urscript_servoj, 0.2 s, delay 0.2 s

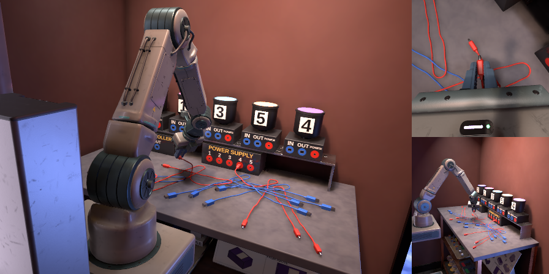R joints -9 30 -6 116 -110 -34 63, 569 141 79, 27 50 -82, 87 -49 -1, 12. Torso joints 511. Base. Camera -385 -375 502, 88 37 -30, 41 -91 6
servoj([-0.1517, 0.5270, -0.1071, 2.0265, -1.9130, -0.5988, 1.0957])
rq_move(228)
set_torso([0.511])
set_base([0.000, 0.000, 0.0000])

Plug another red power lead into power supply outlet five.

servoj([-0.0692, 0.4790, -0.1526, 2.1225, -1.6699, -0.4472, 1.1052])
rq_move(255)
set_base([0.000, 0.000, 0.0003])
